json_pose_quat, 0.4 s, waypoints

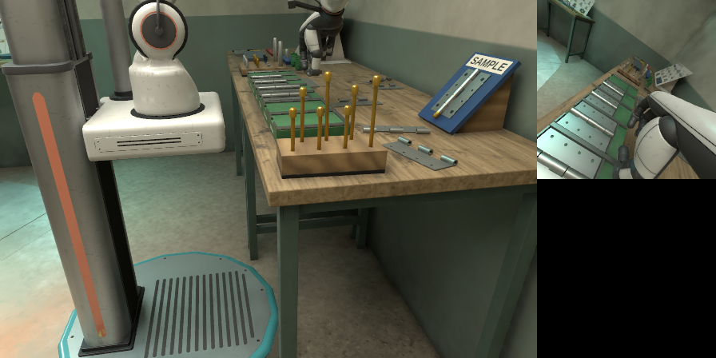R 458 218 906, -6 9 -99, 1 100 9, 24, tips 23 34 155, 24 98 156, 9 61 106, -14 57 94, -31 56 85. Base. Camera 165 -906 1118, 13 89 -43, 99 -16 -2
{"arm": {"position": [0.458, 0.218, 0.906], "rotation": [0.031, -0.004, -0.999, -0.044], "gripper": 0.024, "thumb": [0.023, 0.034, 0.155], "index": [0.024, 0.098, 0.156], "middle": [0.009, 0.061, 0.106], "ring": [-0.014, 0.057, 0.094], "little": [-0.031, 0.056, 0.085]}, "base": [0.000, 0.000, 0.000]}

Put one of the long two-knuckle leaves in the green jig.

{"arm": {"position": [0.606, 0.160, 0.863], "rotation": [0.013, -0.010, -1.000, -0.004], "thumb": [0.023, 0.034, 0.154], "index": [0.023, 0.099, 0.156], "little": [-0.030, 0.055, 0.085]}}
